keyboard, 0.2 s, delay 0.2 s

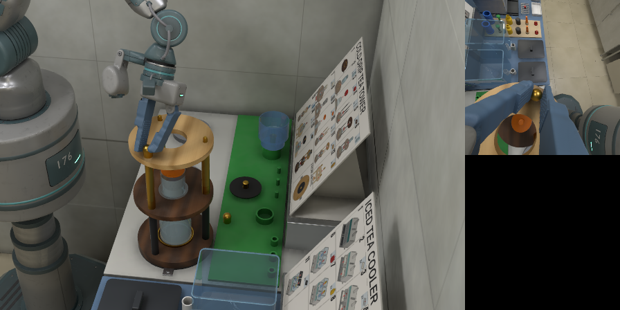R -170 873 1110, -22 86 -46, -90 1 44, 18. Base. Camera 1213, 1 63 78, 100 -2 0

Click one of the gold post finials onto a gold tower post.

> a1 r3 w1 x18
